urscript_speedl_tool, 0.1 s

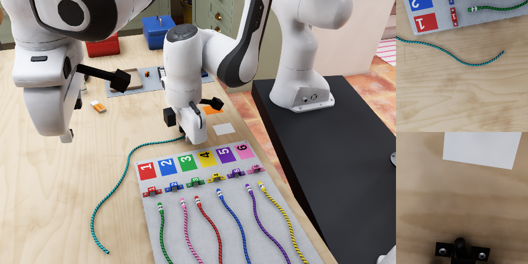R -34 576 707, 0 100 0, 41 0 -91, 30. L -217 349 469, 0 100 0, 11 0 -99, 80. Camera 592, 0 63 78, 100 0 0

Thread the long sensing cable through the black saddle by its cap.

speedl(in_tool([0.000, 0.000, 0.000, 0.00, 0.00, 0.00]), a=5) # right
rq_move(161) # right
speedl(in_tool([0.000, 0.000, 0.000, 0.00, 0.00, 0.00]), a=5) # left
rq_move(0) # left
